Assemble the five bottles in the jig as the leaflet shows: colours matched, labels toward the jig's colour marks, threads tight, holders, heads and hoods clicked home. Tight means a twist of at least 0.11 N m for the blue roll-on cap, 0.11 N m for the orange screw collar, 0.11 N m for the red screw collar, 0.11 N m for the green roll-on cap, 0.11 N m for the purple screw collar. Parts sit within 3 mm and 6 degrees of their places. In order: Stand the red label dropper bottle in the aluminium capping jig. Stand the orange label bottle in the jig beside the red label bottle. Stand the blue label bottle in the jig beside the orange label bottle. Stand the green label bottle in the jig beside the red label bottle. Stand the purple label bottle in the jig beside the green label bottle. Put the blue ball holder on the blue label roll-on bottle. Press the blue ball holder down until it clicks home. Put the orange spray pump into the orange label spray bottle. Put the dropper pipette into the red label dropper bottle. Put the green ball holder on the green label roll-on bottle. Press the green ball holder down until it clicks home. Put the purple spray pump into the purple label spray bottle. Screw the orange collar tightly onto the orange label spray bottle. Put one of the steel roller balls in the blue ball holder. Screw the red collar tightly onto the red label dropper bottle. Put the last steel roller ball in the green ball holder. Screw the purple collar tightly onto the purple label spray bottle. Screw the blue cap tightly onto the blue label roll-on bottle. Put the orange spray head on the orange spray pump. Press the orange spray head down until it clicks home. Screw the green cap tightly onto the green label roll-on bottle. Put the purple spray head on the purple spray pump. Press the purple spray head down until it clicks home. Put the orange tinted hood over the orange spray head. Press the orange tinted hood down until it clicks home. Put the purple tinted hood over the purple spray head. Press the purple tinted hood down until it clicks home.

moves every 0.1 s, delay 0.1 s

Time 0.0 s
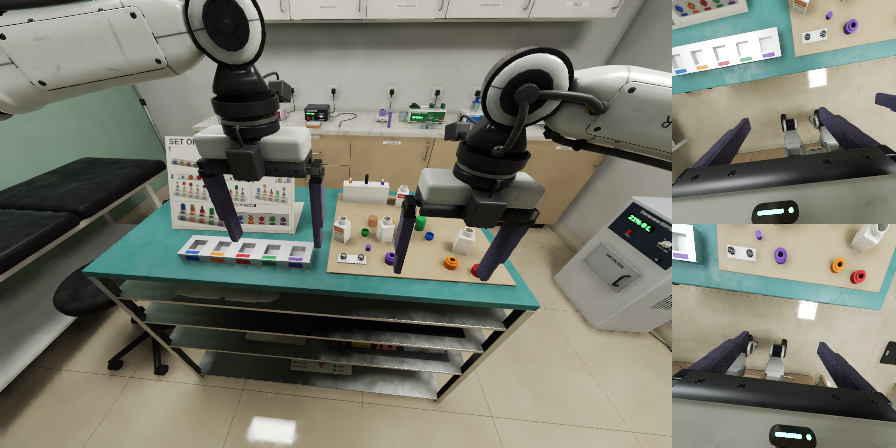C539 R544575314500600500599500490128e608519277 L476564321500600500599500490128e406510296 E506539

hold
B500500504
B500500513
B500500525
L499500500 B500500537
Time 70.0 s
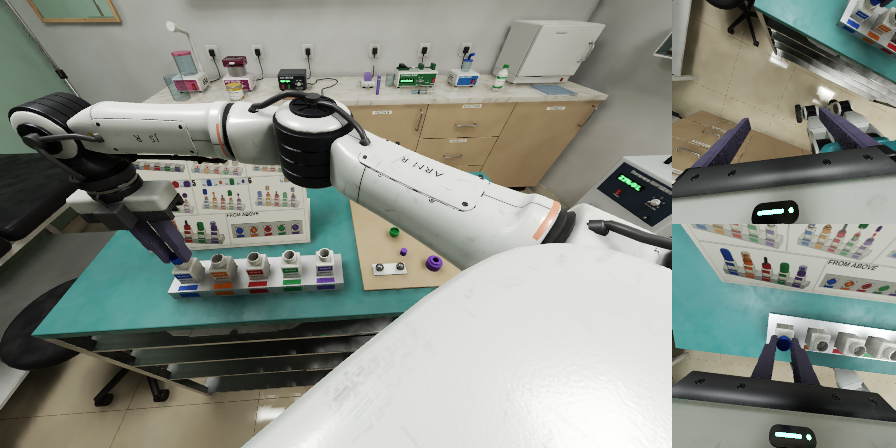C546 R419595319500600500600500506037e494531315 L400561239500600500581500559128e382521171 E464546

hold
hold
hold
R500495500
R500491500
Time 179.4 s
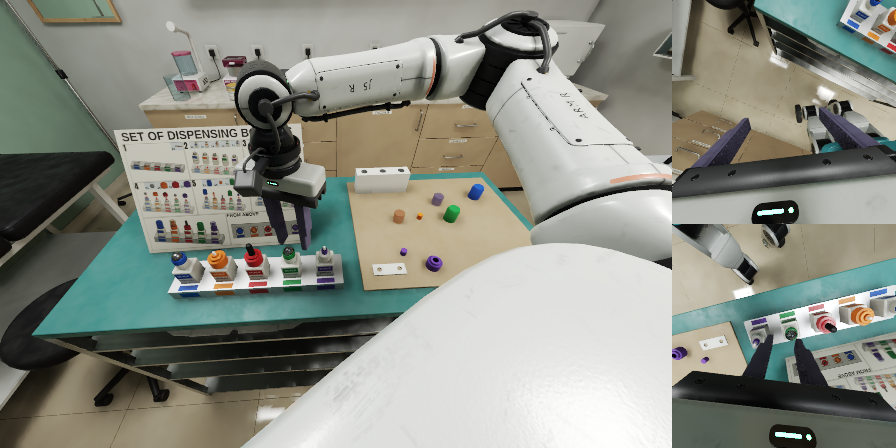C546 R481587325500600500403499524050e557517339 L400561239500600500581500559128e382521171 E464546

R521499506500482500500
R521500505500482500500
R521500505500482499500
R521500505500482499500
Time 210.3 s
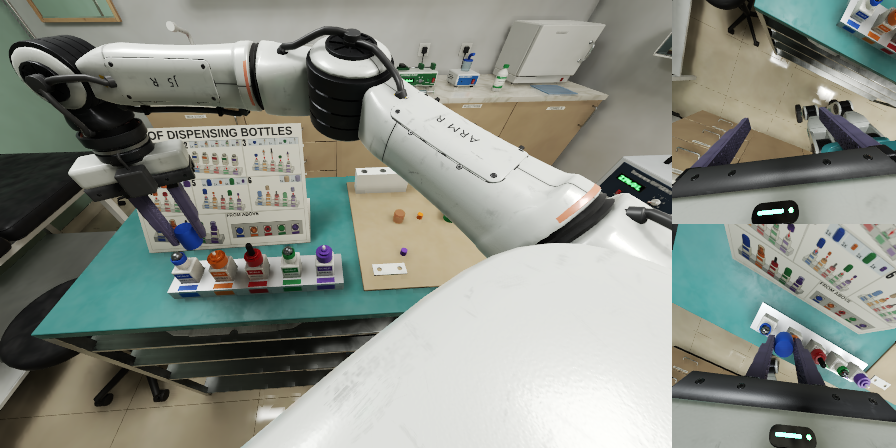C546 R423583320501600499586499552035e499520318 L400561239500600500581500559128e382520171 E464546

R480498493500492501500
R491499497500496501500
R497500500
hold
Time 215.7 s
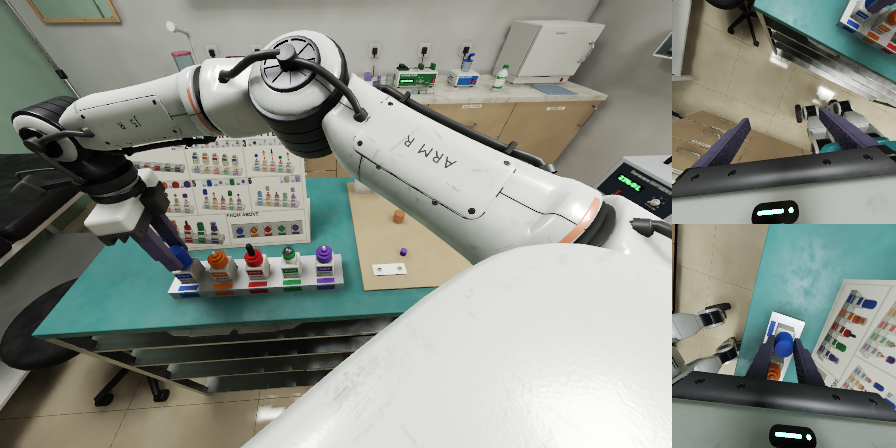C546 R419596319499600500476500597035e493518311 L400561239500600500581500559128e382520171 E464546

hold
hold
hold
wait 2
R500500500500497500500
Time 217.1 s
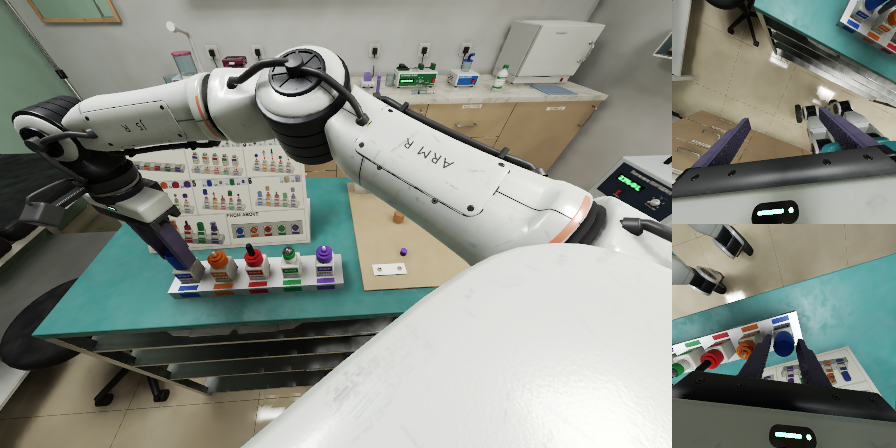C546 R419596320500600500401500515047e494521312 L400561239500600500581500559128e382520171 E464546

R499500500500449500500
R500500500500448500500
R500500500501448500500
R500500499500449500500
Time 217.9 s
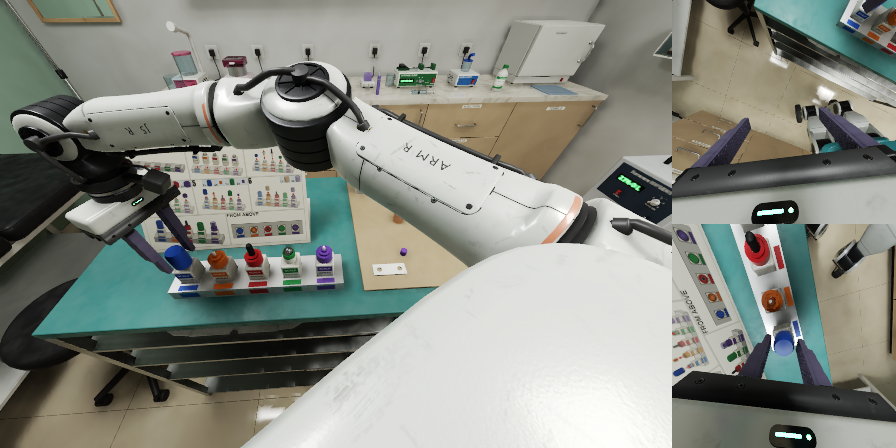C546 R419596320500600500485500401047e494524314 L400561239500600500581500559128e382520171 E464546

R500501499500448500500
R500500500500448500500
R500500500500449500500
R500500500500449500500
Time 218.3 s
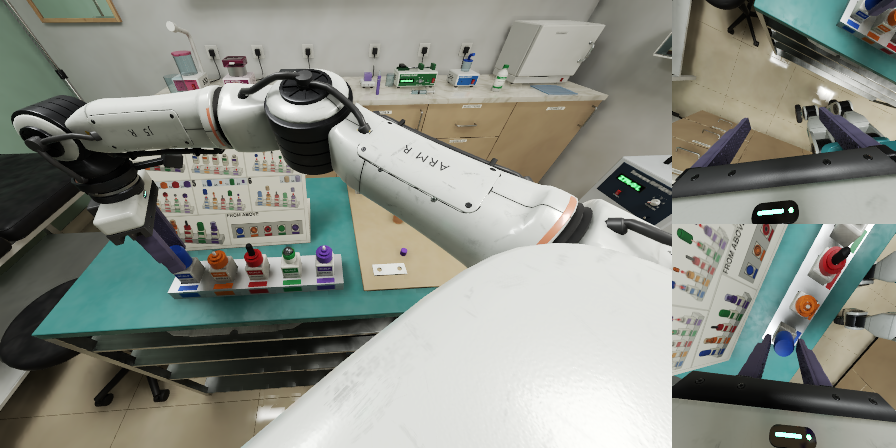C546 R419596320499600500567500425047e494525314 L400561239500600500581500559128e382520171 E464546

R500500500500448499500
R500500500500449499500
R500500500500449500500
R500500500500450500500
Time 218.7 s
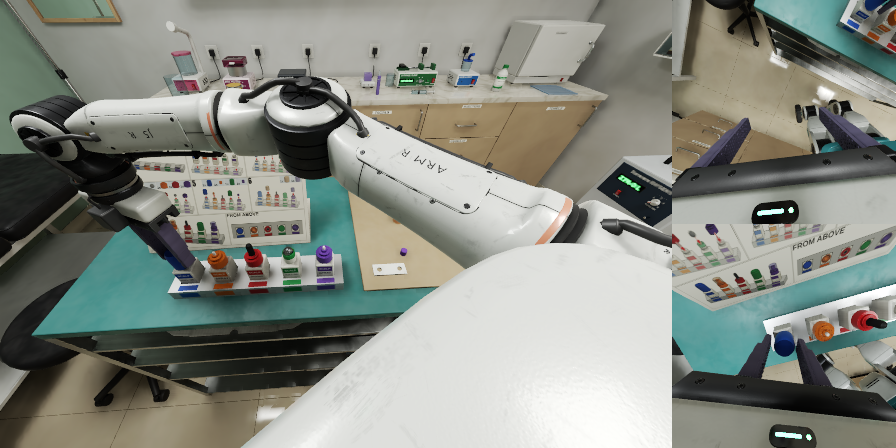C546 R419596320500600500600500494047e494527314 L400561239500600500581500559128e382520171 E464546

R500500500500456500500
R500500500500465500500
R500500500500480500500
R500500500500493500500
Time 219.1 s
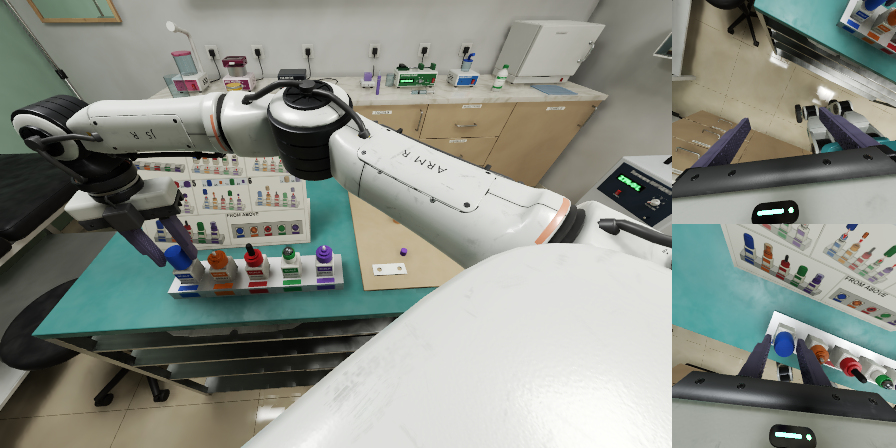C546 R419596320500600500593500536047e494527314 L400561239500600500581500559128e382520171 E464546

hold
R500500500500500500482
hold
hold
hold
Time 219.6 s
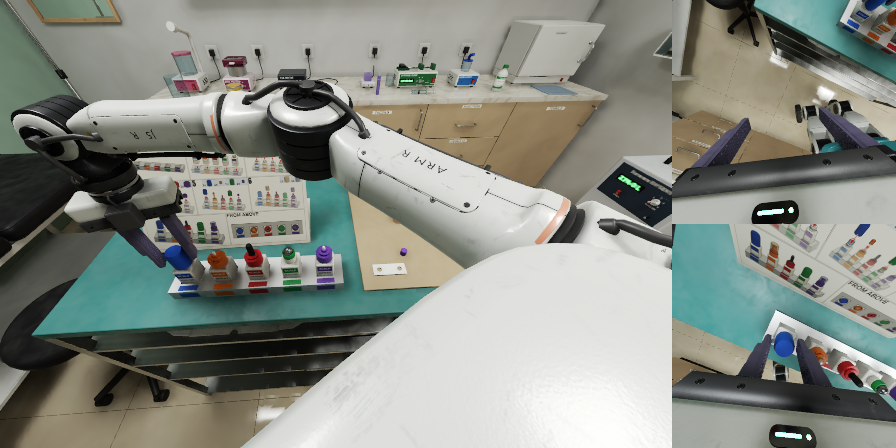C546 R419596320500600500593500537035e494527314 L400561239500600500581500559128e382520171 E464546

hold
hold
R500500500500503500500
R500501500500515500500
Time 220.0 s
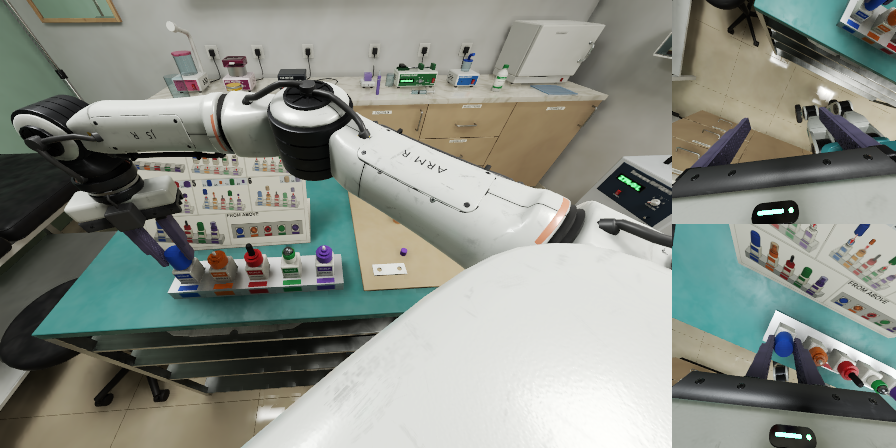C546 R419596320500600500594500535035e494527314 L400561239500600500581500559128e382520171 E464546

R500501500500528500500e500496499
R500501500500540500500
R500501500500547500500
R500501500500550500500
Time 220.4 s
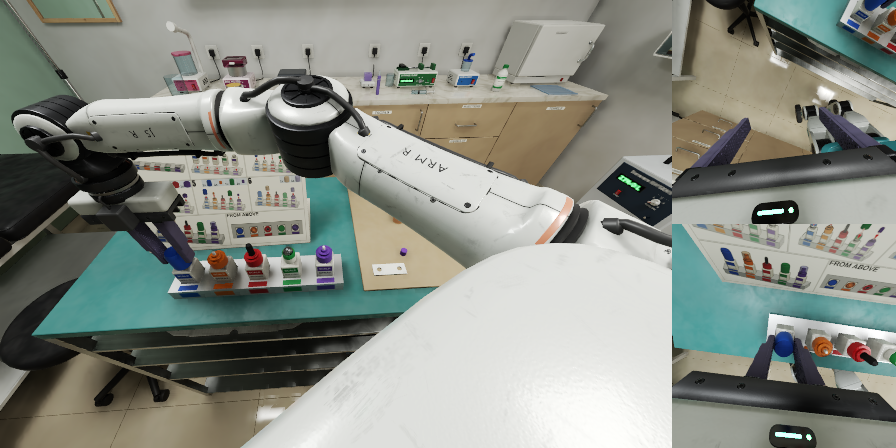C546 R419596320500600500599500489035e494526314 L400561239500600500581500559128e382520171 E464546

R500501500500551500500
R500501500500551500500
R500501500500551500500
R500501500500551500500
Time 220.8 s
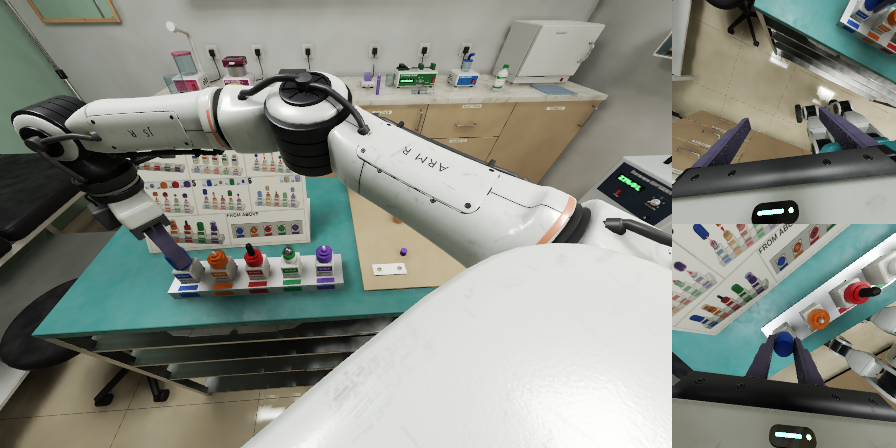C546 R419596320500600500555500417035e494525314 L400561239500600500581500559128e382520171 E464546

R500501500500551500500
R499501500500551501500
R499501500500551501500
R499501500500551500500e499495497
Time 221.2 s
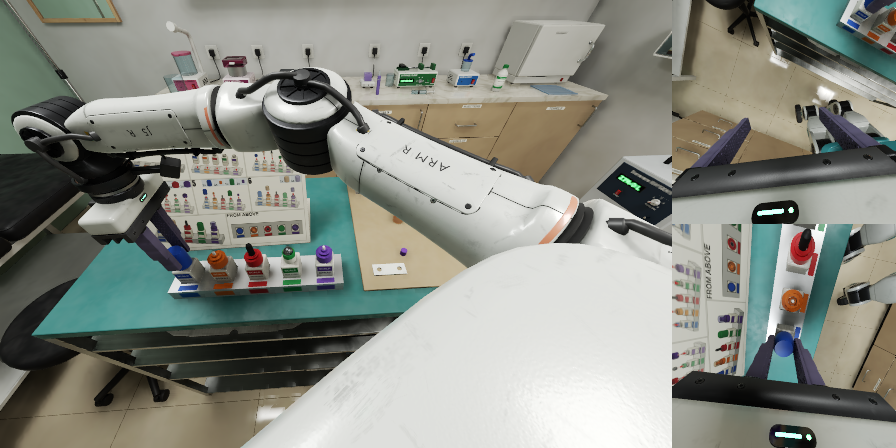C546 R419596320500600500491500400035e494524314 L399561239500600500581500559128e382520171 E464546

R499501500500551500500
R499501501501551501500
R500501501501551501500
R499501501500551501500
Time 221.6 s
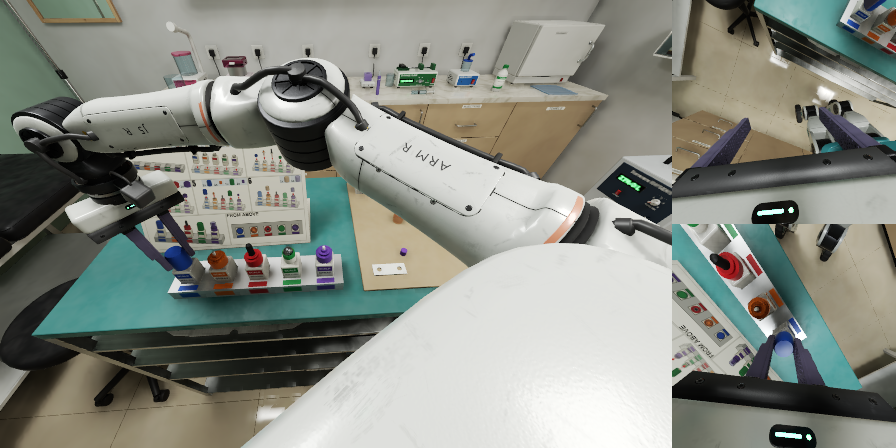C546 R419597319500600500423500436035e494522313 L399561239500600500581500559128e382520171 E464546

R499501501500551500500
R499501501500551500500
R500501501501551500500
R500501501501551500500
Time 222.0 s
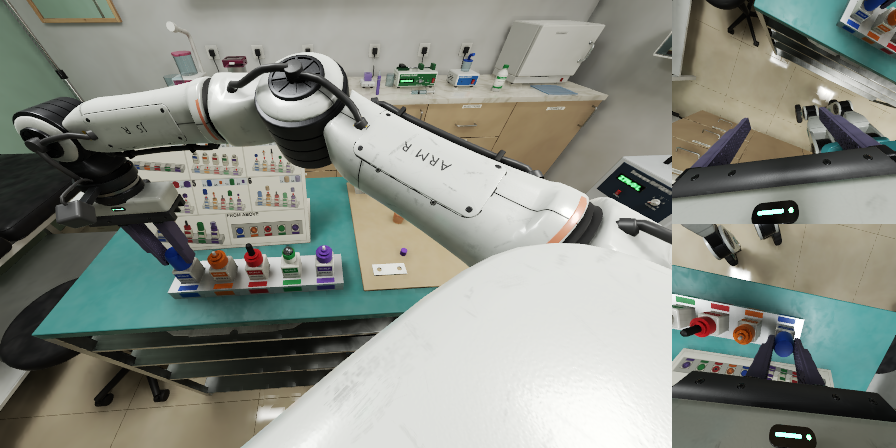C546 R419597319500600500400500508035e493521312 L400561239500600500581500559128e382520171 E464546

R500501501501551500500
R500501501501551500500
R500500501501550500500
R500500501501544500500e499493496
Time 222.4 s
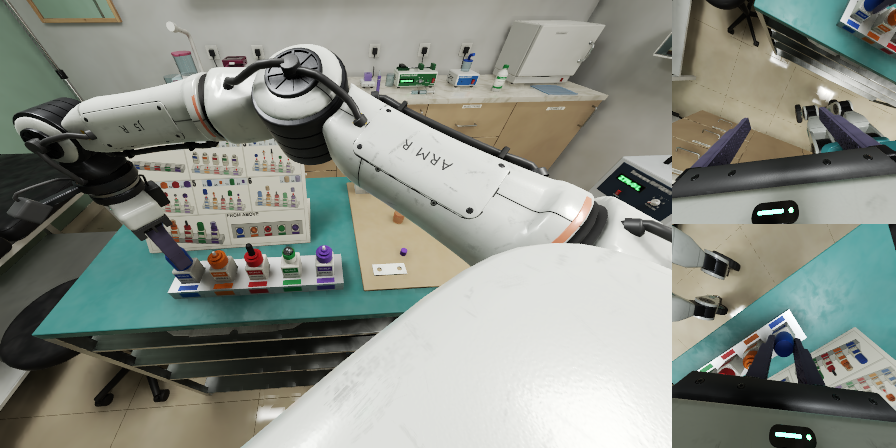C546 R419597319500600500434500575035e493520311 L400561239500600500581500559128e382520171 E464546

R500501500500536500500
R499500500500522501504
hold
R500500501500502500504
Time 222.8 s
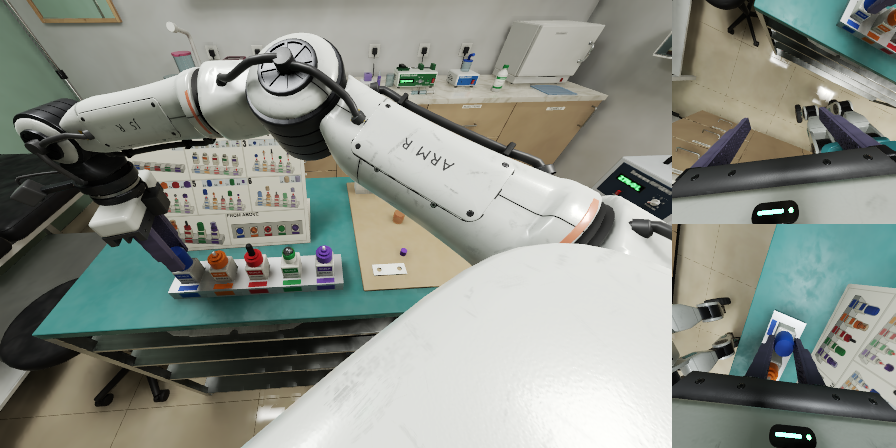C546 R419597319500600500470500595035e493519311 L400561239500600500581500559128e382520171 E464546

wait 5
R500500500500502500513
hold
hold
hold
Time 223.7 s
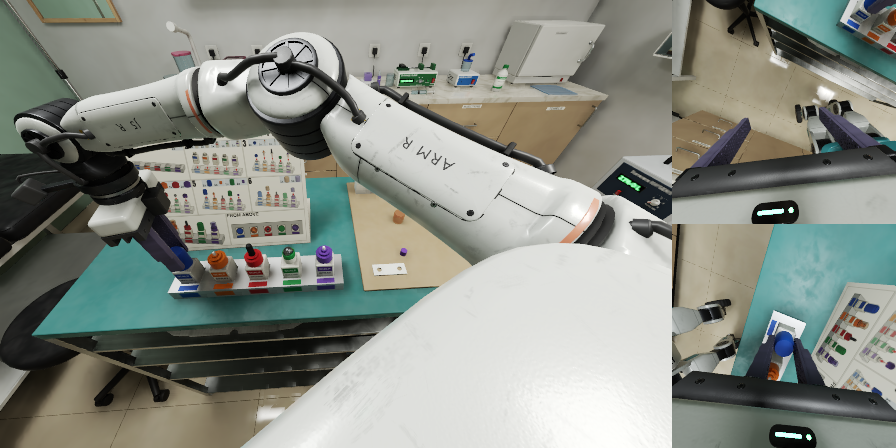C546 R419597320500600500471500596048e493519311 L400561239500600500581500559128e382520171 E464546

hold
hold
hold
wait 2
R500492500
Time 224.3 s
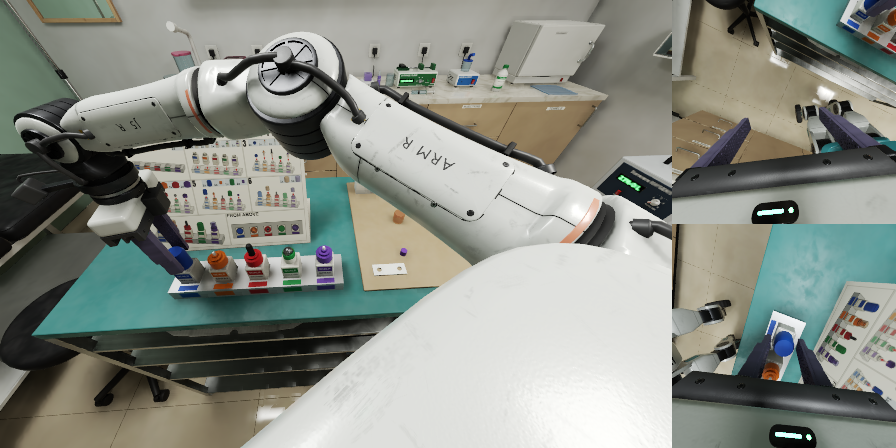C546 R419597320500600500472500596048e493519311 L400561239500600500581500559128e382520171 E464546

R501482501500499500482
R510472505
R522469511500498500500
R535479518500496500500
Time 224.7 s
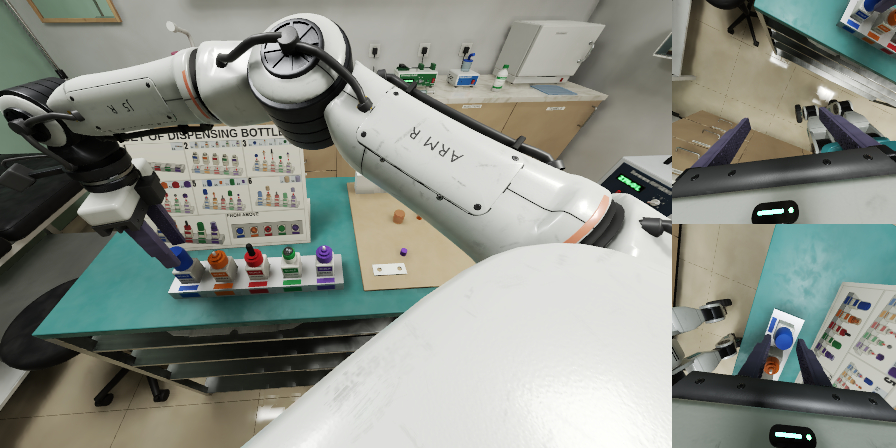C546 R422588321500600500471500596031e498511314 L400561239500600500581500559128e382520171 E464546

R545493523500495500500
R550501524500495500500
R550502524499494499500
R550502523499494499500
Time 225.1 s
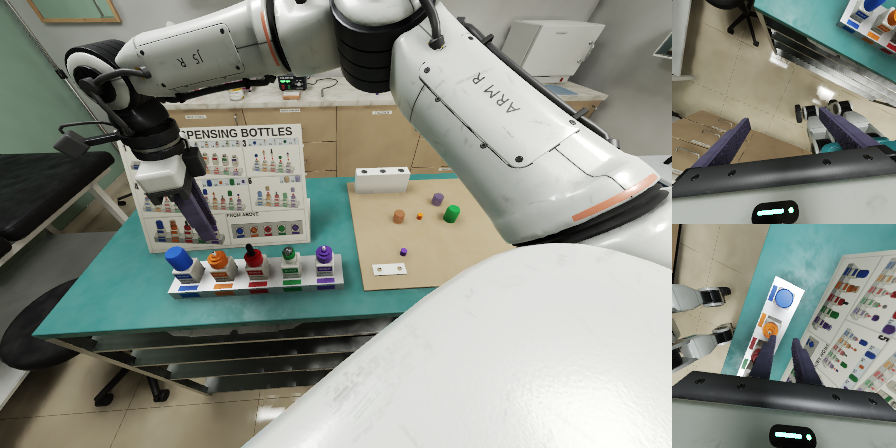C546 R444585332499600501462499593030e519504326 L400561239500600500581500559128e382520171 E464546

R549502523500495499500
R550503523500495499500
R550502523500495499500e546497510
R550502522500495499500e546499507
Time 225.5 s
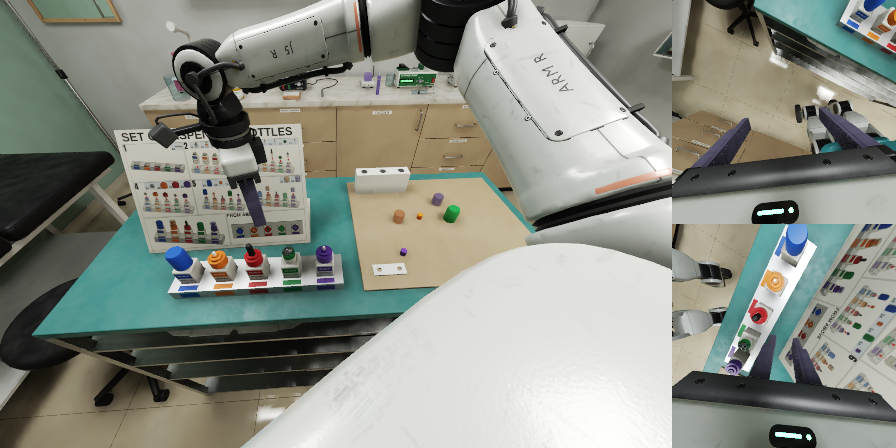C546 R466586343499600501455499589030e540503333 L400561239500600500581500559128e382520171 E464546

R550502521500494499500e546502505
R551504521500494499500e546505503
R550505521500495499500e546509501
R550507520499495499500e546519502
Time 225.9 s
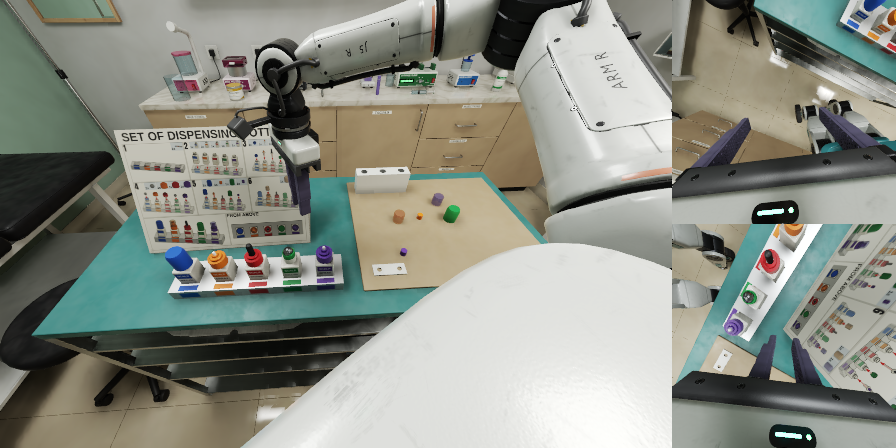C546 R486587351499600501448499586030e561505334 L400561239500600500581500559128e382520171 E464546

R550509520500495499500e544522500
R550512519500495500500e544523496
R551512518500495500500e543525493
R551513518500495499500
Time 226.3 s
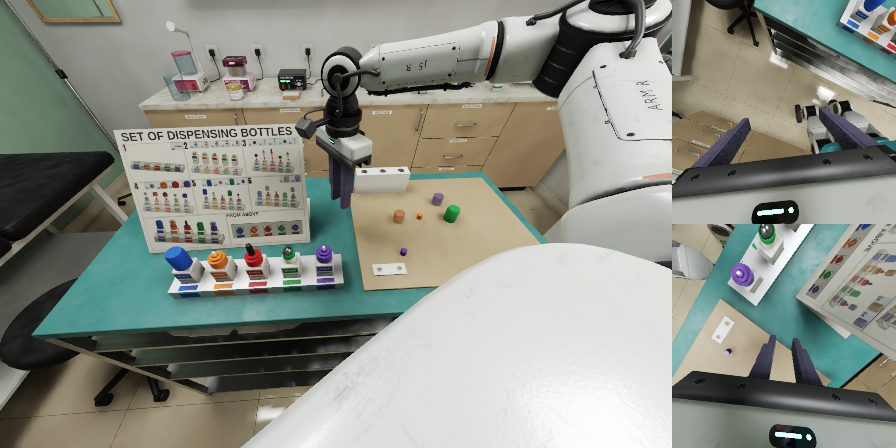C546 R508591360499600500442499581030e581516333 L400561239500600500581500559128e382520171 E464546

R550513517500495499500
R550514515500495499500
R551514515501495499500
R552514514501495499500
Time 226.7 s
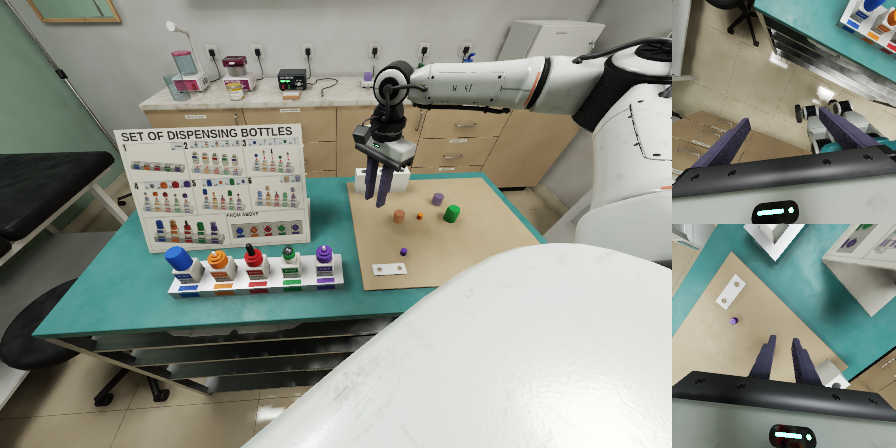C546 R534598368499600500435499576030e597525326 L400561239500600500581500559128e382520171 E464546

R551514512500495499500
R550514510500495500500
R548513508500495500500
R537510506500496499500
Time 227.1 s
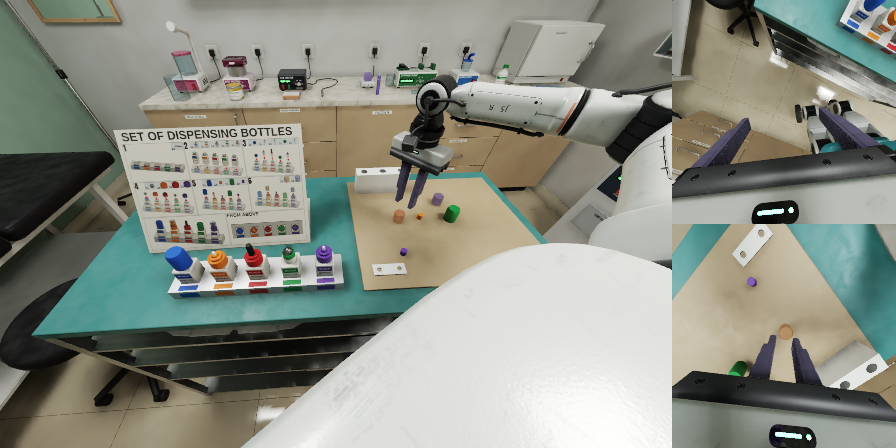C546 R556604373499600500429499571030e608533318 L400561239500600500581500559128e382520171 E464546

R523506504
R510503502500499499500
R503501500
hold
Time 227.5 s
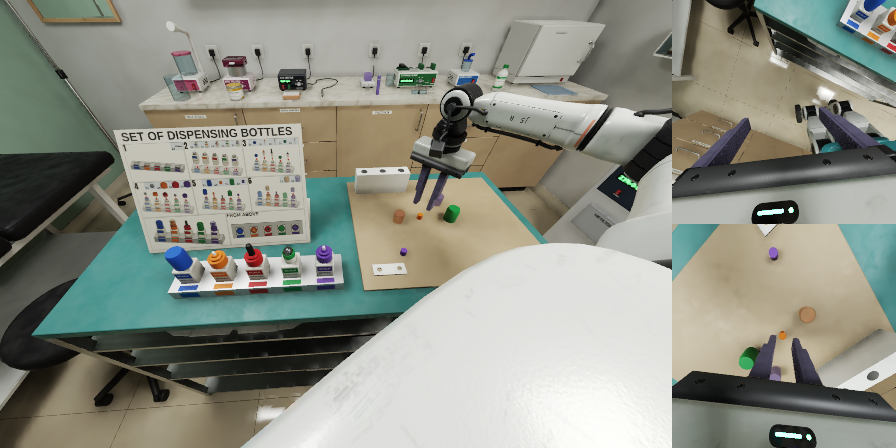C546 R562606374500600500428500569030e610535316 L400561239500600500581500559128e382520171 E464546

hold
hold
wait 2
R500506499
R500512499
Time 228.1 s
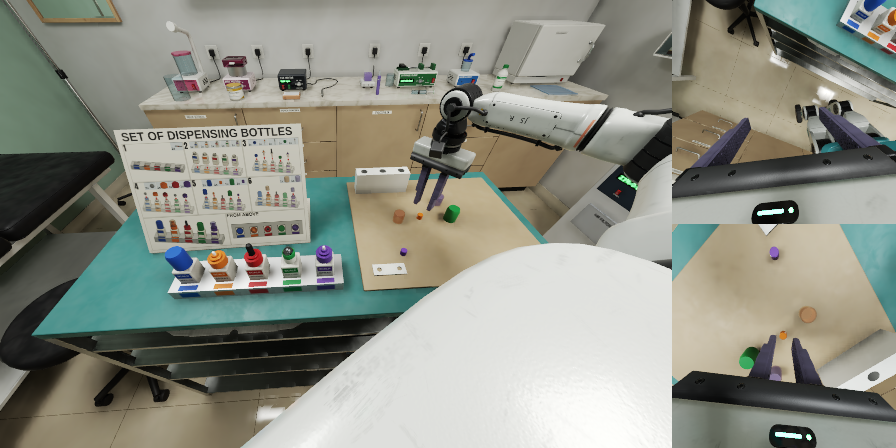C546 R562607373500600500428500569030e610535316 L400561239500600500581500559128e382520171 E464546

R501519499
R501523500
R500520500
R500514500
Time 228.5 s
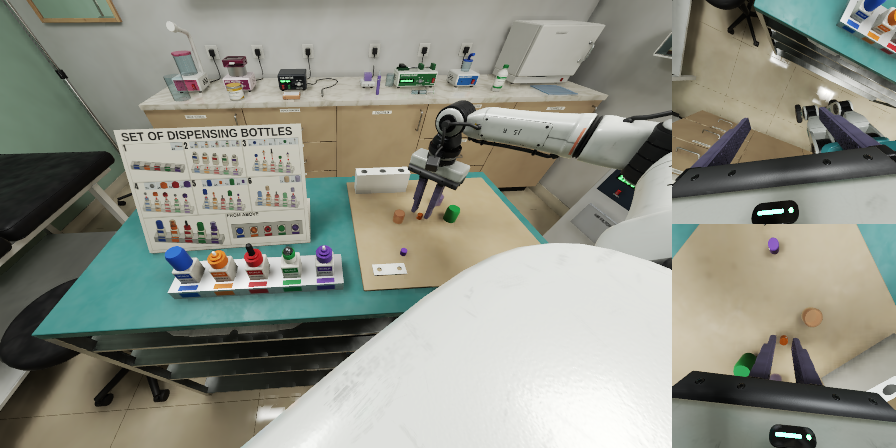C546 R562616373500600500428500569030e609536316 L400561239500600500581500559128e382520171 E464546

R500506500
hold
hold
R500500500501500500480
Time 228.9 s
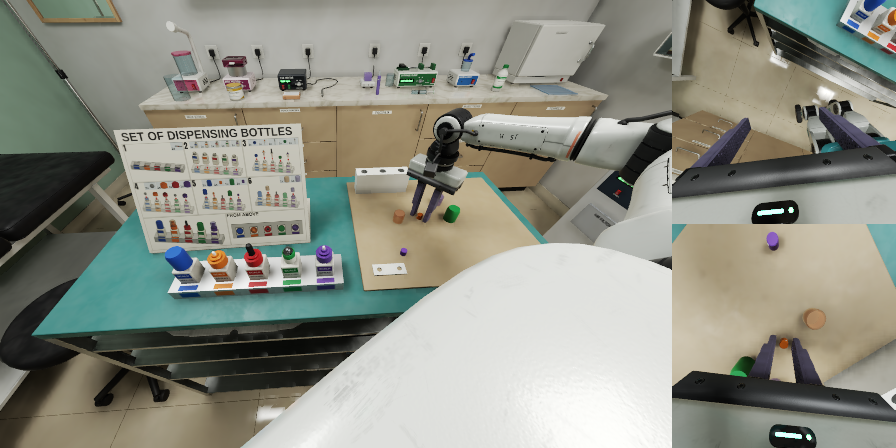C546 R562617373500600500428500569030e609536316 L400561239500600500581500559128e382520171 E464546

hold
hold
hold
hold
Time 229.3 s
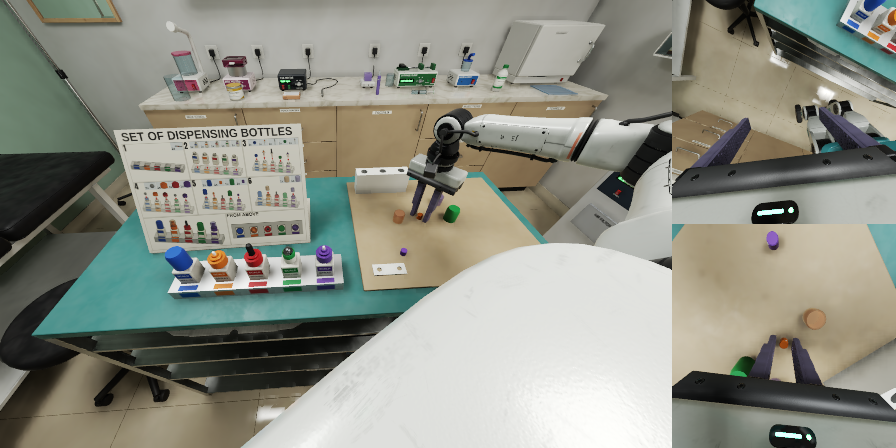C546 R562617373500600501428500569015e610536316 L400561239500600500581500559128e382520171 E464546

hold
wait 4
R498492500
R495483499499499500500
R486473496499496500500
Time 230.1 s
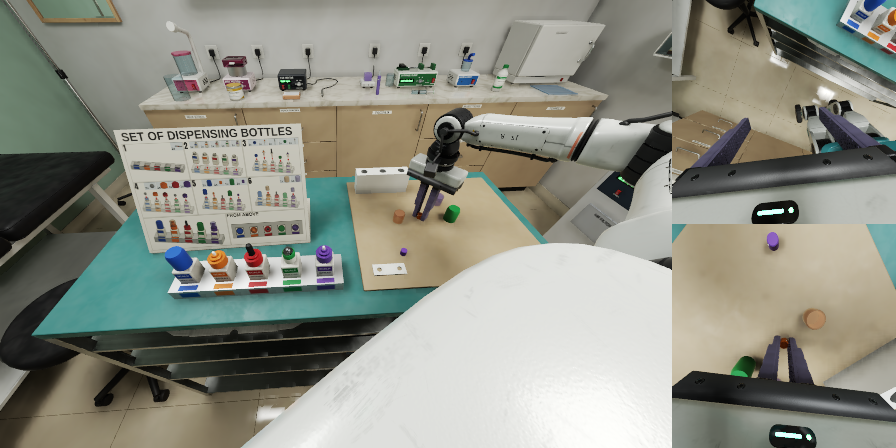C546 R562615373500600501427499569015e610536316 L400561239500600500581500559128e382520171 E464546

R475468493500493500500
R464472490500490500500
R455481487500487500500
R451488486500486500500
